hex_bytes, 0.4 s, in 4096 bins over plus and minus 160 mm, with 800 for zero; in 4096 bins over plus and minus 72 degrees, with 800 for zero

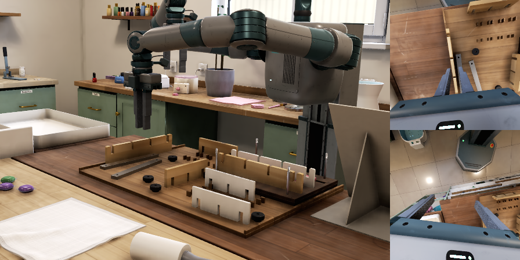R -75 152 1838, 0 100 0, 46 0 -89, 128. L -158 307 1491, 2 100 0, 74 -1 -67, 25. Base. Camera 425, 1 21 98, 100 -3 0

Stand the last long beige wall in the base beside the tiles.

8038047FE8008008000008087E78998038077FFCEF800800800
